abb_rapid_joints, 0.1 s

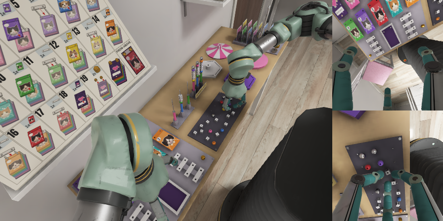R joints 76 48 -95 115 -134 95 79, 429 -227 41, 0 0 -100, -77 64 0, 21, tips 0 -18 146, 16 9 147, -16 9 147. L joints 108 55 -96 118 -114 114 -66, 420 269 257, 0 0 -100, 0 -100 0, 142, tips 0 82 147, 71 -41 147, -71 -41 147. Torso joints 344. Camera 282 303 699, 45 -42 -79, -79 -59 -14
T_ROB_R: MoveAbsJ [76.2,48.4,-95.2,114.7,-133.9,95.4,78.7], vmax, fine, tool0;
T_ROB_R: g_MoveTo 20.8;
T_ROB_R: Set_thumb [0.0,-18.3,146.5];
T_ROB_R: Set_index [15.9,9.1,146.6];
T_ROB_R: Set_middle [-16.0,9.5,146.8];
T_ROB_L: MoveAbsJ [108.4,55.5,-95.9,117.8,-114.3,114.3,-65.5], vmax, fine, tool0;
T_ROB_L: g_MoveTo 142.1;
T_ROB_L: Set_thumb [0.0,82.0,146.6];
T_ROB_L: Set_index [71.1,-41.0,146.5];
T_ROB_L: Set_middle [-71.1,-41.0,146.5];
Set_torso [343.6];

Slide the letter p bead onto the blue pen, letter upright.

T_ROB_R: MoveAbsJ [74.0,47.8,-95.5,113.4,-135.1,93.8,79.7], vmax, fine, tool0;
T_ROB_R: g_MoveTo 20.7;
T_ROB_R: Set_thumb [0.0,-18.4,146.5];
T_ROB_R: Set_index [15.6,9.1,146.5];
T_ROB_R: Set_middle [-15.2,9.0,146.7];
